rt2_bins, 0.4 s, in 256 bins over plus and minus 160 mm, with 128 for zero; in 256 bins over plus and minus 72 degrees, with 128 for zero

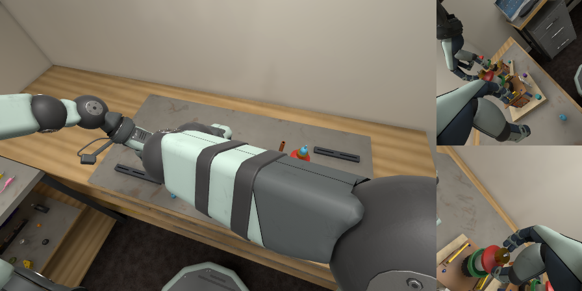R 467 35 237, 0 -1 -100, 100 -2 0, 37, tips 12 14 105, 20 64 106, 5 64 106, -8 34 55. L 409 182 204, 0 0 -100, -21 98 0, 51, tips 13 -8 105, 20 -71 106, 5 -71 105, -8 -34 56. Base. Camera 220 -87 675, 50 23 -83, 32 -94 -7

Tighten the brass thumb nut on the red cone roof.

0 128 128 128 128 128 189 136 128 128 128 128 128 128 128 128 128 128 128 128 128 128 128 128 128 128 97 128 128 128 128 128 128 128 128 128 128 128 128 128 128 128
